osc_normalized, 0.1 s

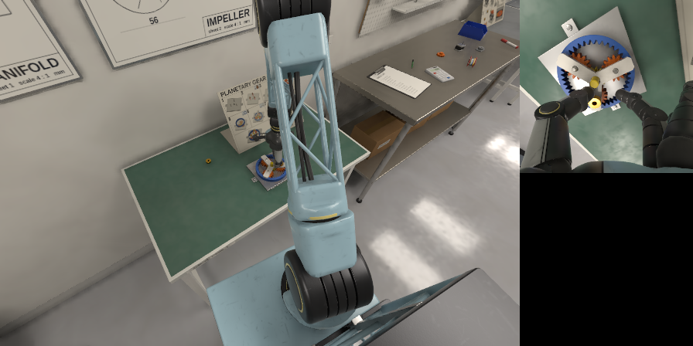R 607 -199 63, 0 0 -100, 93 -36 0, 36, tips 0 -33 177, 30 125 157, 0 26 178, -30 125 157. Camera 9 172 867, 55 -27 -79, -44 -90 0

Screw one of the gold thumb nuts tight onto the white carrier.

[-0.047, -0.007, -0.001, -0.001, 0.005, 0.049, 0.62, 0.000, 0.000, 0.000, 0.000, 0.000, 0.000, 0.000, 0.000, 0.000, 0.000, 0.000, 0.000]
